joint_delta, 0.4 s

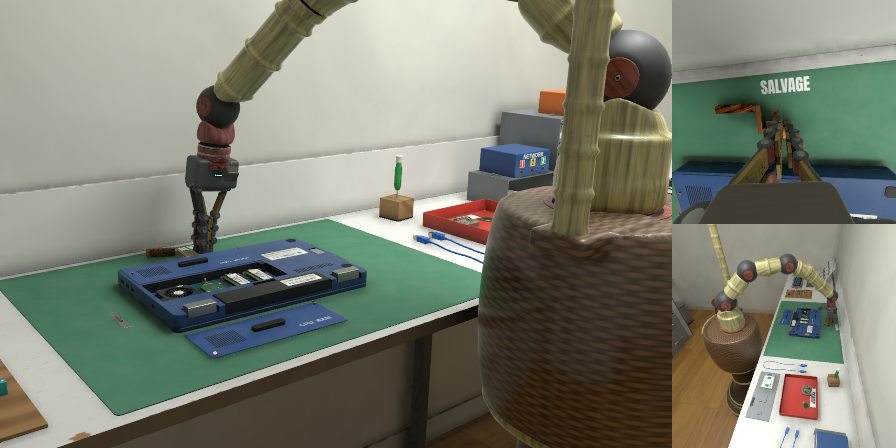R joints -24 45 32 58 7 40 22, 702 317 23, 5 11 -99, -5 -99 -11, 3. Torso joints 263. Base. Camera -498 965 448, 74 -61 -27, -63 -78 2

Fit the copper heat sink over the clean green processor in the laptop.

R500482498510497509503497 B500500500
